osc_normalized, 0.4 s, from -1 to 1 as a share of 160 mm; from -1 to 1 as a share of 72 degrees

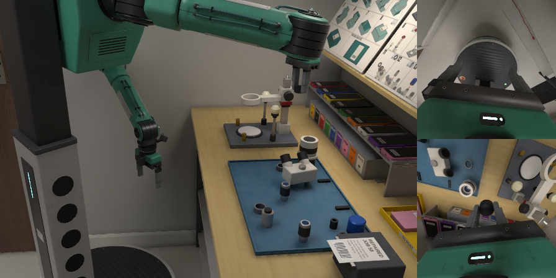R 609 -371 1061, -1 -1 -100, 20 98 -1, 32. L 269 46 652, 0 0 -100, 0 -100 0, 110. Base. Camera -518 -1132 1494, 62 66 -43, 73 -68 2

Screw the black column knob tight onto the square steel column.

[0.395, 0.506, 0.251, -0.004, -0.003, 0.271, 0.98, 0.000, 0.000, 0.000, 0.000, 0.000, 0.000, -1.00, 0.000, 0.000, 0.000]
